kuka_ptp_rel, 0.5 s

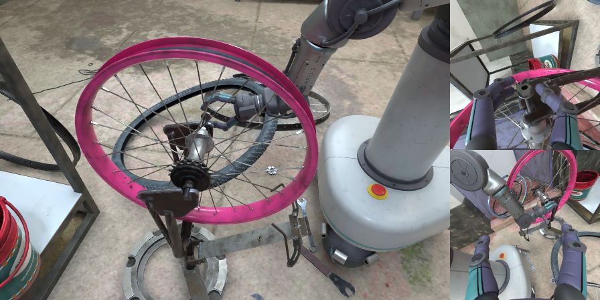R joints 133 53 25 125 23 -21 -15, 301 -89 674, 18 87 -47, 93 -31 -22, 83, tips 0 -50 96, 8 49 97, -8 49 97. L joints 77 -10 8 65 20 69 -35, 471 121 472, 96 16 -23, -27 31 -91, 25, tips 0 19 96, 8 -17 96, -8 -17 97. Torso joints 18. Camera 360 595 877, 11 -68 -73, -99 -15 -1

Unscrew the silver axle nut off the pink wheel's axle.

L: PTP_REL {A1 16.58, A2 0.48, A3 0.97, A4 5.14, A5 31.78, A6 -37.83, A7 -29.03}
L: GRIP(24.6)
